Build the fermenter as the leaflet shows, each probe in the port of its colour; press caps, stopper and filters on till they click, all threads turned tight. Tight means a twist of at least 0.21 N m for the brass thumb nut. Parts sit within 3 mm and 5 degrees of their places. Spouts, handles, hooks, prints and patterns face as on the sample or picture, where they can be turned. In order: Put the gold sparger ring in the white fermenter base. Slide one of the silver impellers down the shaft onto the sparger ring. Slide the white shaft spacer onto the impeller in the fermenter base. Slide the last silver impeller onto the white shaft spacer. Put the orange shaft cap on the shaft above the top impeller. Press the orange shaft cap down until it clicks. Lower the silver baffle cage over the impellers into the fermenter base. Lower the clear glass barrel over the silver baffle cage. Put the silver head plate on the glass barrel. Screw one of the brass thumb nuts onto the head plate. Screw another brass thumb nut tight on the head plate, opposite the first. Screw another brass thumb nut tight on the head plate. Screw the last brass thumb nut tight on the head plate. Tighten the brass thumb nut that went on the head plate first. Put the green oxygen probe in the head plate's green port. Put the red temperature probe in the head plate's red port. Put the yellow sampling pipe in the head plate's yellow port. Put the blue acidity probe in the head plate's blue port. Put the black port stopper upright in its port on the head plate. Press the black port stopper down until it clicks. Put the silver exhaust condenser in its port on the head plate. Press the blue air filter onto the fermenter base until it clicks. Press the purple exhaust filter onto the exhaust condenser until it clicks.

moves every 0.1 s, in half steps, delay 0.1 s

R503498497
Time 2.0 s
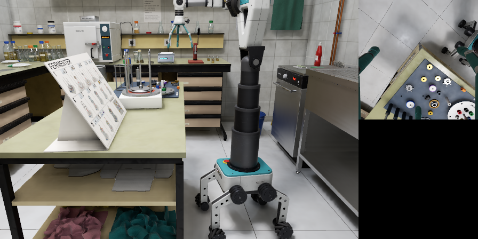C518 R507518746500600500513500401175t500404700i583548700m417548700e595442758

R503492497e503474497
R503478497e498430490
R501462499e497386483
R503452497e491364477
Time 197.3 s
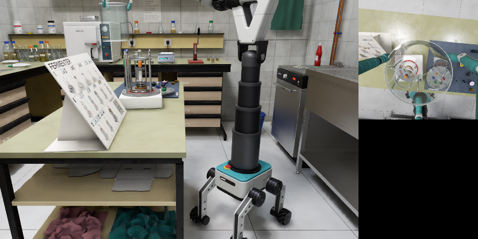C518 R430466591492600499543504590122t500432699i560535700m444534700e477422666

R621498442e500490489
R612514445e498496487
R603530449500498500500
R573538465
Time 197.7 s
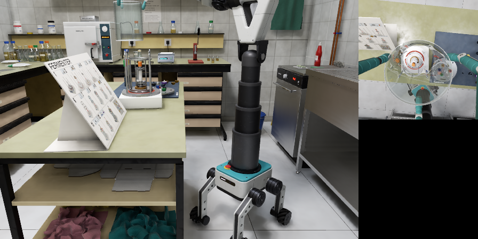C518 R449466581491600499543505590122t500431699i560535700m444534700e477420664

R546536481500500500500
R521522493
hold
Rm546468492
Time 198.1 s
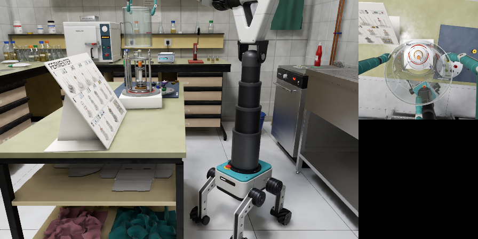C518 R458473577490600499543505590122t500431699i560535700m444534700e476422663

hold
hold
R506504500
R506520500
R507540501499500501500
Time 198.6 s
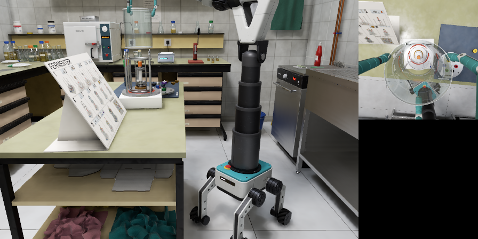C518 R458474577491600499543505590122t500431699i560535700m444534700e476422663

R507552501
R506550503497500500500t501541498m545469493
R506540500
R506528500
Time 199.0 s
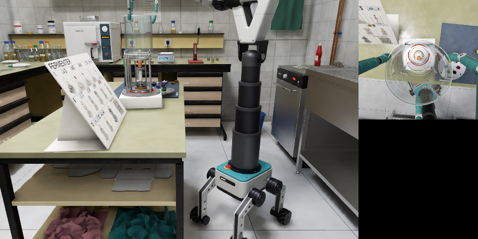C518 R458482577490600498543506590122t500431699i560535700m444534700e475426665

R504518499
R506508500
hold
hold
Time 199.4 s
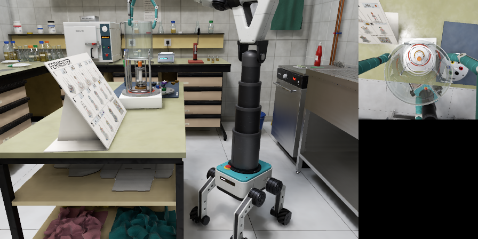C518 R458487577491600498543506590122t500431699i560535700m444534700e475428666

hold
R504508499
R503524500
R503552500
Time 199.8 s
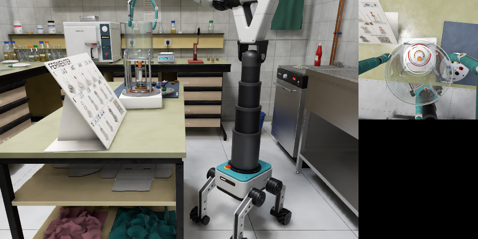C518 R458488577491600498543506590122t500431699i560535700m444534700e475428666

R503570500
R506584500t501542498m544469493e496532510
R506590500e496532507
R506590500e496534507
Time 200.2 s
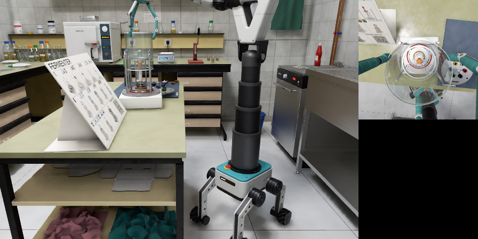C518 R458501577491600498543506590122t500432699i560535700m444534700e474433666

R504590501e496534504
R504584501
R504574501
R506554500
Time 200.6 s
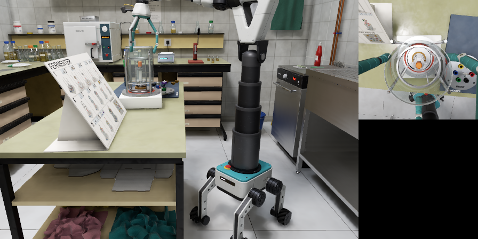C518 R458517577491600498543506590122t500432699i560535700m444534700e473438667

R506538500
R504524499
R506516500
R504508499t501542497i451464492m543469493
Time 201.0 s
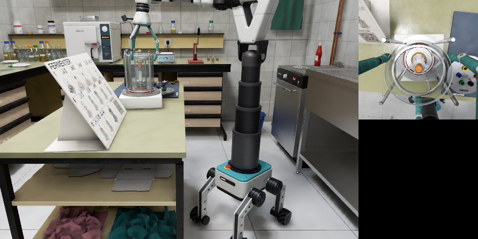C518 R458524577491600498543506590122t500432699i560535700m444534700e473441667

R504500499t501541497i451465492
Rt501541497
Rt501542498
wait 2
R506498500t501521501i475482500m522484500
Rt500500499i500500501m500500501
Rt500499500i501500500m499500500
Rt500499500i501501500m499501500
Rt500499501i501501500m498500500
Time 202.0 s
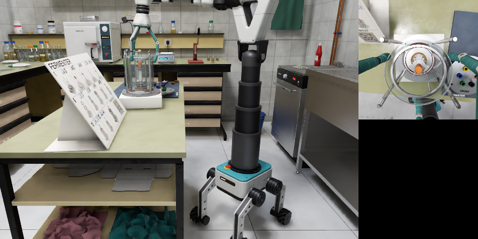C518 R458525577491600498543506590127t500429698i562536700m443535700e473442666

R503498500t500498500i501501500m498501500
Rt500492500i506503500m492503500
Rt500494501
Rt500497501i503502500
Ri499499500
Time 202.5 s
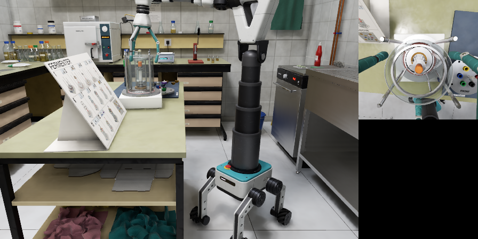C518 R458525577491600498543506590141t500422699i568539700m436538700e473442666

Ri498499500
Rt500501500
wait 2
R503484500
R503466500t500503500i498499500m501499499
R504444504t500508500i493496500m506496499
R509430514t500512500i490494500m509494500
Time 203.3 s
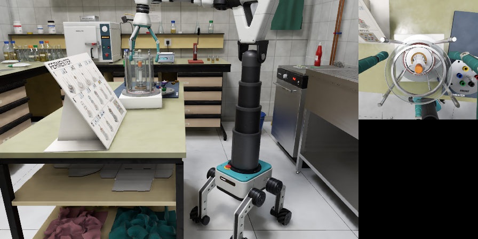C518 R458524577491600497543506590139t500424700i566538700m435538700e473441667

R516436546501500499500t500512500i490494500m511494500
R527452584501500496500t500512500i490494500m511494500
R536468624503502494500t500512500i490494500m510494500
R543480648501504493500t500512500i490494500m511494500e554512642
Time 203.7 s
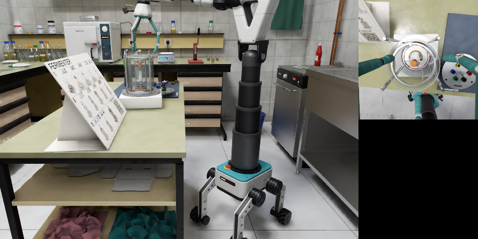C518 R460514582491600498543506590111t500439700i554531700m447531699e475439673

R545488658503504491500t500512500i490494500m511494500e567522652
R546502659503504491500t500512500i490494500m510494500
R543530651503502491500t500512500i490494500m510494500
R540560639503502491500t500512500i490494500m510494500
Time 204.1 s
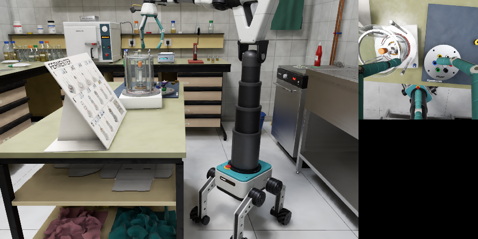C518 R467512607495600498545504589080t500455700i542524700m460523699e484442696

R536596615503502494500t500512500i490494500m510494500
R530624593503502494500t500512500i489494500m510494500
R522644566t500512500i489494500m510494500
R516652546t500505500i490494500m509495500
